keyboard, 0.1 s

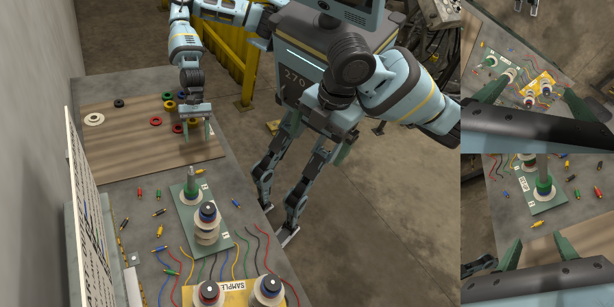R -45 831 818, 13 76 -63, -98 0 -21, 62. L 230 496 494, 0 100 0, 69 0 -72, 110. Base. Camera 1755, 6 74 67, 100 -9 0

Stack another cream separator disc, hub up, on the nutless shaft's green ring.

R> a2 w9 q3
